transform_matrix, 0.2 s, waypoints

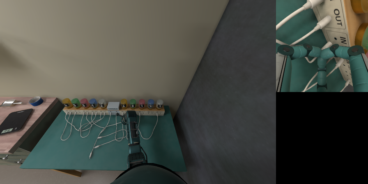R 548 229 39, 65 3 -76, 59 -64 49, 0, tips 0 -9 138, 5 3 134, -9 5 138. Base. Head 17 43. Camera 109 25 801, 70 22 -68, 30 -96 0
matrix: 0.473 0.593 0.652 0.548 0.767 -0.641 0.026 0.229 0.434 0.487 -0.758 0.039; gripper: 0.000; thumb: 0.000 -0.009 0.138; index: 0.005 0.003 0.134; middle: -0.009 0.005 0.138
base: 0.000 0.000 0.000
head: 0.300 0.748

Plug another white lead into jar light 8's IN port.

matrix: 0.493 0.588 0.641 0.553 0.764 -0.645 0.005 0.230 0.416 0.488 -0.767 0.040; gripper: 0.006; thumb: 0.000 0.008 0.124; index: -0.011 -0.006 0.119; middle: 0.012 -0.007 0.117
head: 0.298 0.748
